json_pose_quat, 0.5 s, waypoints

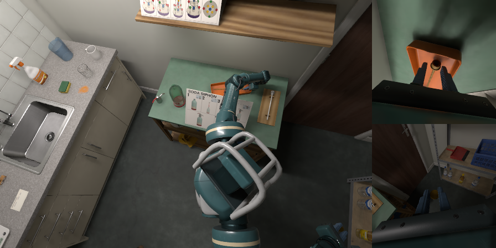R 481 -195 380, 74 30 -60, 37 -93 -1, 21. L 265 698 45, -42 23 -88, -6 -97 -22, 34. Base. Camera -25 -46 1331, -12 34 -93, 99 -2 -13
{"right": {"position": [0.481, -0.195, 0.380], "rotation": [0.088, -0.877, -0.168, -0.441], "gripper": 0.021}, "left": {"position": [0.265, 0.698, 0.045], "rotation": [0.116, -0.969, 0.005, 0.219], "gripper": 0.034}, "base": [0.000, 0.000, 0.000]}

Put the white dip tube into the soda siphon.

{"right": {"position": [0.481, -0.196, 0.380], "rotation": [0.085, -0.881, -0.169, -0.434], "gripper": 0.015}, "left": {"position": [0.285, 0.688, 0.095], "rotation": [0.107, -0.980, -0.076, 0.148], "gripper": 0.043}, "base": [-0.001, 0.000, 0.000]}
